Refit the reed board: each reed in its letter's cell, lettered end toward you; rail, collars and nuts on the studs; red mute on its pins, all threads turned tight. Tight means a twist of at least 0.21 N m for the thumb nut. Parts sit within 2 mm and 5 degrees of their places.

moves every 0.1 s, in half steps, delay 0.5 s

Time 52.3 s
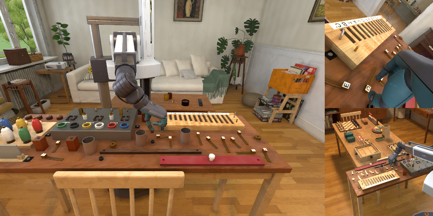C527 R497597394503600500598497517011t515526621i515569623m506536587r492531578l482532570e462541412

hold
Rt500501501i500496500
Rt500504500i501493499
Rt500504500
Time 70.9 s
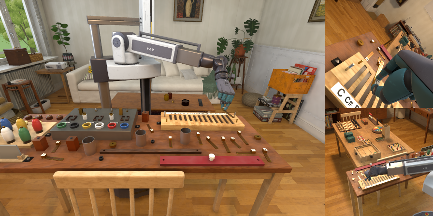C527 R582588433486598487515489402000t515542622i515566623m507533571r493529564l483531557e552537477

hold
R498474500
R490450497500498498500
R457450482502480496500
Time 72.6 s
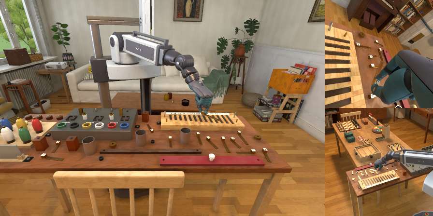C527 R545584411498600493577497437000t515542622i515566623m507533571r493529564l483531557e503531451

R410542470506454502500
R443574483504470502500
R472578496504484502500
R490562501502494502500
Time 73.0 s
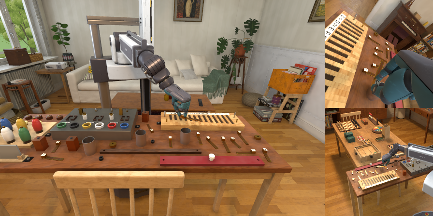C527 R519583401503600496597496478000t515542622i515566623m507533571r493529564l483531557e478531432

R498534502
hold
R500502502
hold
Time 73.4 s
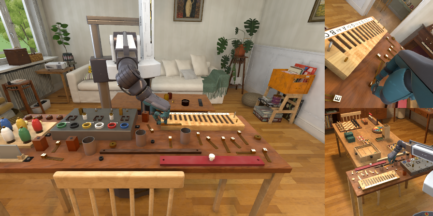C527 R500592394505600500599495511000t515542622i515566623m507533571r493529564l483531557e463537415

hold
hold
R500510502t502514495i502484497l501500500
R500520502
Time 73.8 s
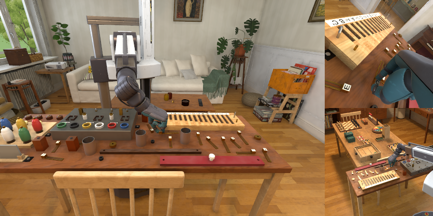C527 R499600394504600501599496513000t515542622i515566623m507533571r493529564l483531557e463544414

R498524502
R498520502t501511495i501490498
R498512502t500505498i500498500r499500500
Rt500501499i500502500r500500501l500500501
Rr501500500l500500501
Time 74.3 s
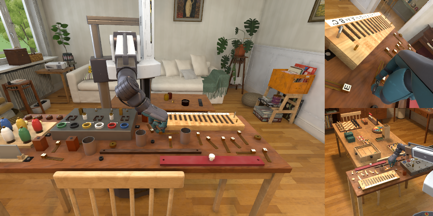C527 R499601394504600501599496513000t515542622i515566623m507533571r493529564l483531557e463545414

Rt500500499i500501500r500500499l500500501
Ri500501500r500500499l500500499
Rt500497500i500503500
Rt500491500i500507500m500500504r499500503l500500504
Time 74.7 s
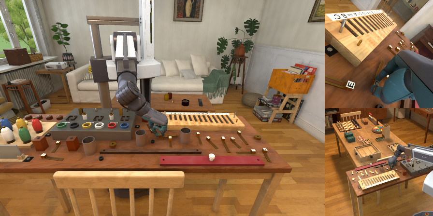C527 R499605394504600501599496513000t515539623i515565623m507533571r492529564l483531556e463548413

Rt500487500i500508500m500500507
Rt500490500i500504500m500502511r499501510l500501507
Ri499500500m500502509l500501509
Ri500497500m500502506r500501505l500501508
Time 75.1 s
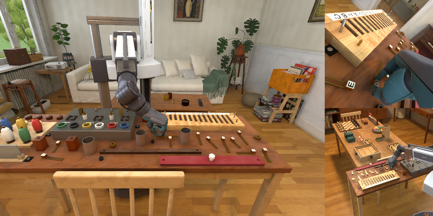C527 R499605394504600501599496513000t515539622i515567623m507533570r493529564l483531557e463548413

Ri500497500m500502504r500501503l500501504
Ri500497500m500501503r500501503l500501502
Ri500497500m499501503l500501502
Rm499501503r499501502
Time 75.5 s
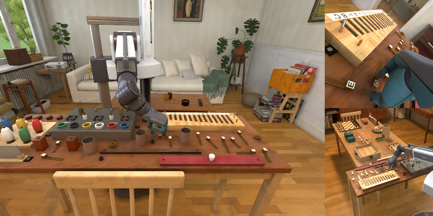C527 R499605394504600501599496513011t515528622i515574623m507533577r492529568l482531560e463548413

Rl500500502
R500498502
R498484500
R498466500l500500501
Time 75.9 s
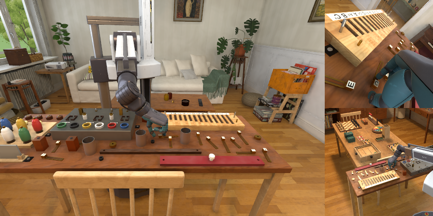C527 R499605394504600501599496513012t515526622i515571623m507535584r492530575l482532567e463548413

R498458502
R498462502
R498478502
hold
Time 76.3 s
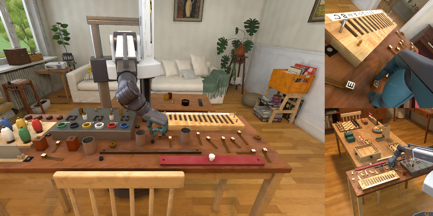C527 R499604394504600501599496513012t515526622i515569623m506536587r491531578l482532569e463548414

R498502502
hold
hold
hold
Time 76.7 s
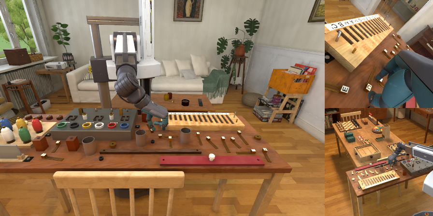C527 R499596394504600501599496513012t515526622i515569623m506536587r491532578l481532570e463542414

R504486502
R508478503
R508498503
R502522500
R500522500
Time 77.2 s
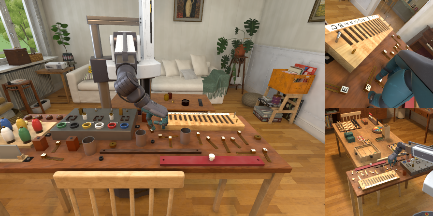C527 R499596394504600501599496513012t515526622i515569623m506536587r491532578l481532570e463541414

hold
hold
hold
R500522502
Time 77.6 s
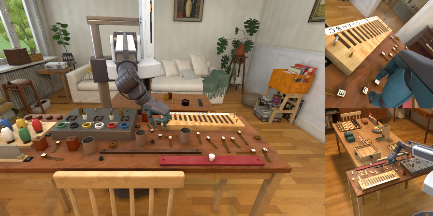C527 R500594395504600501599496513012t515526622i515569623m506536587r491532578l481532570e464539414

R500542502
R500546502
R500536502
R498520502
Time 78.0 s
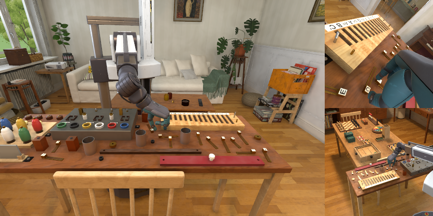C527 R500596394504600501599496513012t515526622i515569623m506536587r491532578l481532570e464541414

R498508502
hold
Rt500502500i500496500
Rt500505500i501493499
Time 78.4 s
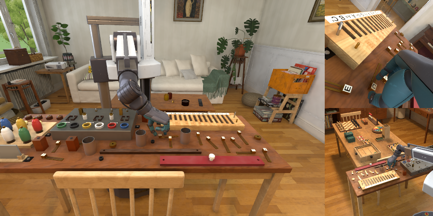C527 R500604394504600501599496513012t515526622i515569623m506536587r491532578l481532570e464547414

Rt500505500
Rt500505500
Rt500505500i500501500
Rt499505500
Rt499505500
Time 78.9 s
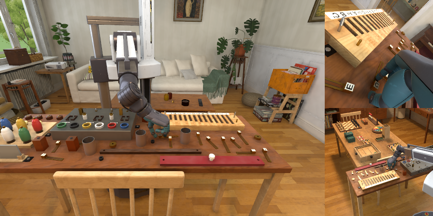C527 R500606394504600501599496513011t515526622i515569623m506536587r491532578l481532570e464549413

Rt500505500i499501501
Rt500505499i499501500
Rt501503498i500501500
Rt501507497i501494499m501499497r500499497l501500498
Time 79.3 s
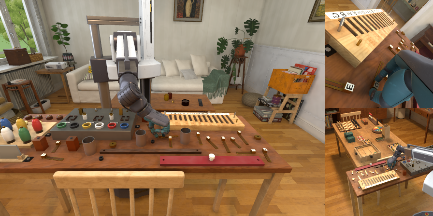C527 R500606394504600501599496513002t515532622i516562622m506536587r491532578l481532570e464549413

Rt501512495i502487497m501498496r501499496l502499496
Ri502487497m501498496
Rt501513495i502487497m500498496r500499496l502500496
Rm500498496r500499496l501500496
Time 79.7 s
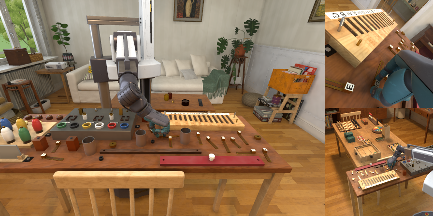C527 R500606394504600501599496513000t515537622i515566623m506536587r491532578l481532570e464549413

Rm500498496r500499496
Rm500499496r500499496l501499496
R498496502m500499496r500499496l501500496
R498476502m500499496r500499496
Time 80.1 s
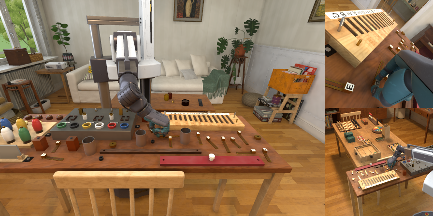C527 R500606394504600501599496513000t515539621i516564622m507535584r492531575l483531566e464549413

R502450502m500499496r500499496l500500497
R514424505498506500500m500499496r500500496l500500498
R533412511498516500500m500499496r500500496
R568440526496536500500m500499496
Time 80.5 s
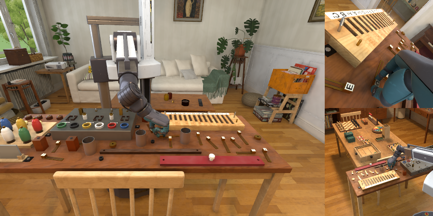C527 R500606394504600501599496513000t515539621i516564622m507534581r492530571l483531562e464549413

R599478538494552499500
R615498544494560499500t502512496m500500497r500500497
R617500542494562499500
R619500544492562499500
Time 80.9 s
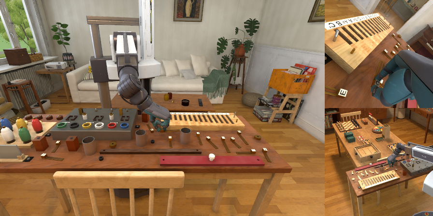C527 R502596395503600500599497512000t515539621i516564622m507533576r492528567l483531558e465541415

R619502546492562499500m500500498
R616502554492564499500
R613502562490564499500
R613502568488564499500
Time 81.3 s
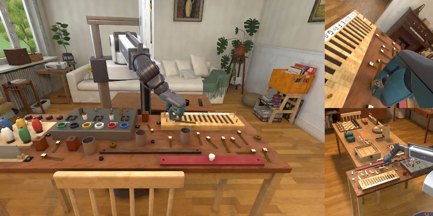C527 R520588401502600497598497478000t515539621i516564622m507532572r492528565l483531557e480534432

R611500568488564501500
R609500563490564503500
R609500559492564503500
R608502555494564503500
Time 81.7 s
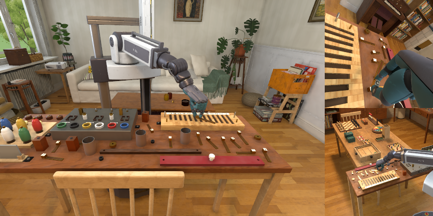C527 R545588411498600492577497437000t515539622i516564622m507532570r492528564l483531556e504534451

R596506548494556503500
R560522531496536502500
R523536514500516502500
R502528504
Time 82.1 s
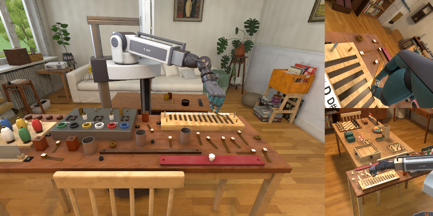C527 R568588425491599487540492409000t515539622i516564622m507532570r492528564l483531556e535536471

R498512502
hold
hold
R498504504489492509500
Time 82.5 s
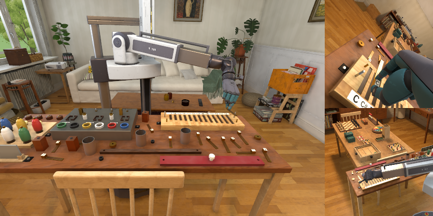C527 R588590435484598487502487401000t515539622i516564622m507532570r492528564l483531556e566539480

R496508506478484518500
R495510508474482520500
R493512507474484518500
R496512506483490511500
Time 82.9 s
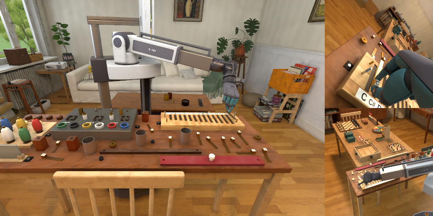C527 R588594436483598488501488401000t515539622i516564622m507532570r492528564l483531556e568542480

R498512504
R502508504t501511496i502486497
R503506506502500496500
R496504504506500482500
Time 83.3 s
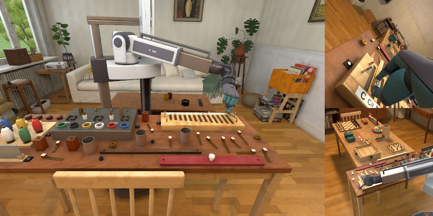C527 R588595436475593474511477403000t515539622i516564622m507532570r492528564l483531556e568548485

R488502499511502469500
R486500497508502475500t502513494i501489497
R490500497503500488500t502510496i501492498r500500499
Rt500504499i500497500
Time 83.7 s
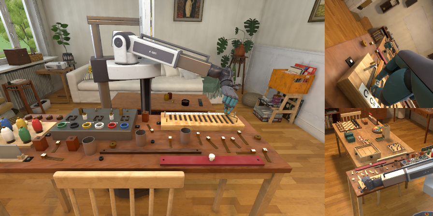C527 R588597436472590466517470406000t515539622i516564623m507532570r492528564l483531556e568552488

R498500502500500498500t500500501i500501500r499500500l500500499
R498500502t500499500r499500500l500500499
Ri500501500r500500499l500500501
Rt500498500r501500500l500500501
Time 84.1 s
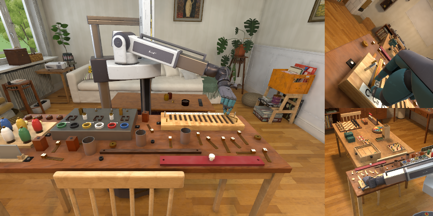C527 R587598436486595472512473404000t514538622i517562622m507532570r492528564l483531556e562551486

Rt500496500i500502500
Rt500490500i499506501m500500504r500500503l500500502
Rt501487499i499509500m500501507r499499505l500500508
Rt501486499i499505500m500503512r499502509l500500510
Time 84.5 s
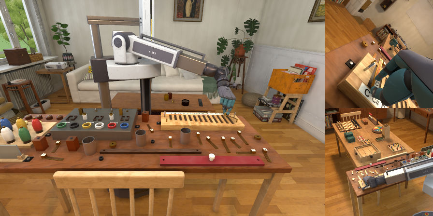C527 R587598436488595472511473404000t514537623i516564623m507532570r492528564l483531556e561550486

Rt501488500i499501500r499501506l500500505
Rt501491501i499497500r500501504l500500505
Rm500501503r500501503l500500504
Ri500498500m500501503r500502504
